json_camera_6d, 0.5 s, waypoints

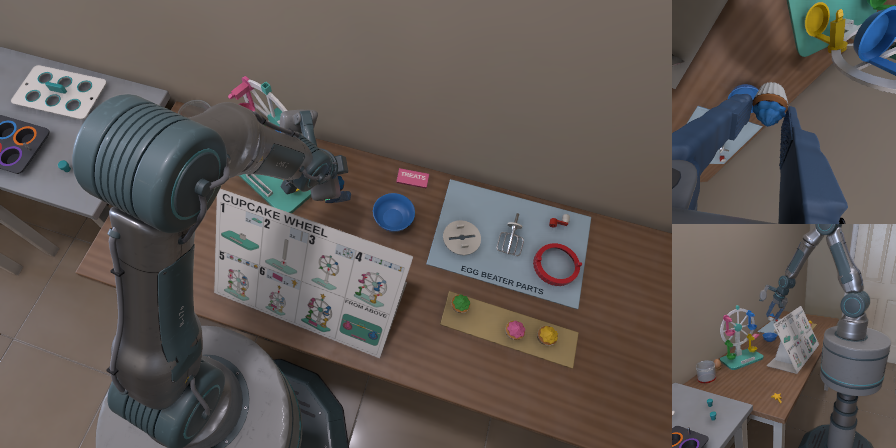R 5 -107 1074, 26 -2 97, -17 -98 3, 40. Base. Camera 1161, -3 -43 -90
{"arm": {"position": [0.005, -0.107, 1.074], "rotation": [-0.951, 0.176, 0.256, -0.175, -0.984, 0.026], "gripper": 0.040}, "base": [0.000, 0.000, 0.000]}

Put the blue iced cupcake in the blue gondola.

{"arm": {"position": [-0.155, -0.141, 1.087], "rotation": [-0.652, 0.695, 0.305, -0.684, -0.712, 0.160], "gripper": 0.040}, "base": [0.000, 0.000, 0.000]}
